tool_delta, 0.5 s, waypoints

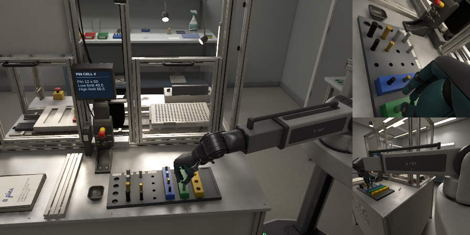R 41 730 826, 0 100 0, -77 0 64, 9, tips 14 35 122, 24 60 122, 6 59 123, -8 29 68, -17 30 59. Base. Camera 1718, 1 49 87, 100 -2 0

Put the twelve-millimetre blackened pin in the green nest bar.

R606588509499500500505t501498500i500502500m500504500r500503508l500502511 B500500500
